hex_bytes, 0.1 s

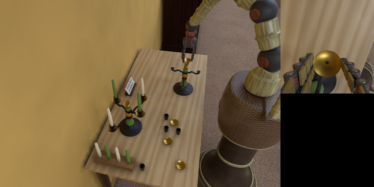R 319 995 1381, 0 100 0, 100 0 4, 53. Base. Camera 1177, -4 70 71, 100 5 0

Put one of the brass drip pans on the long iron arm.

804803823800800800A2A800800800
